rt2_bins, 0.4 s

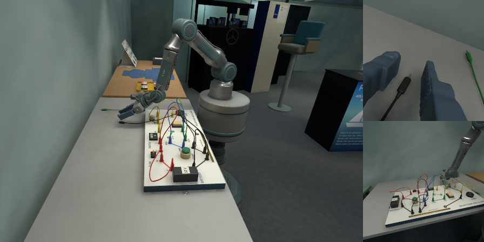R 575 370 63, 85 12 -51, 23 -96 15, 35. Base. Camera 5 1491 629, 17 -88 -44, -97 -22 7

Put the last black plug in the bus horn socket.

0 128 129 113 129 126 131 157 128 128 128
